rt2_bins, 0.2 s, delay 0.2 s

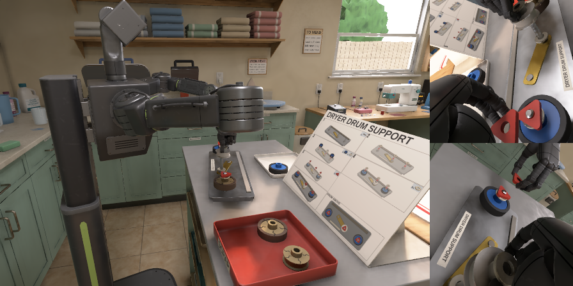R 390 -115 105, 1 0 -100, 62 79 0, 10, tips 14 23 91, 15 55 91, 5 38 53, -8 35 47, -18 35 43. L 492 85 111, 0 0 -100, -13 99 0, 29, tips 13 -19 104, 20 -61 105, 5 -61 105, -9 -36 47, -18 -35 43. Base. Camera -36 -900 434, 42 85 -31, 90 -45 -1

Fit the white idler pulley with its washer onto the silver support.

0 128 128 116 128 128 128 255 128 128 128 128 128 128 128 128 128 128 128 128 128 128 128 128 128 128 128 128 128 211 128 128 128 128 128 128 128 128 128 128 128 128 128 128 128 128 128 128
